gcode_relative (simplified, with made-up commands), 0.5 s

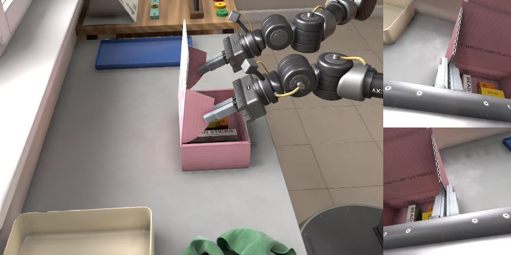R 532 -95 147, 89 -2 -45, -3 -100 0, 2. L 537 129 148, 89 -2 -45, -2 -100 0, 2. Base. Camera 629 1055 775, -4 -82 -58, -100 7 -3

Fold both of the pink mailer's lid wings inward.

T1 G91 G1 X-22.9 Y0.5 Z-32.4 A-0.5 B-19.2 C0.2 S0.2
T2 G91 G1 X-23.3 Y0.4 Z-32.6 A-0.4 B-19.3 C0.1 S0.0
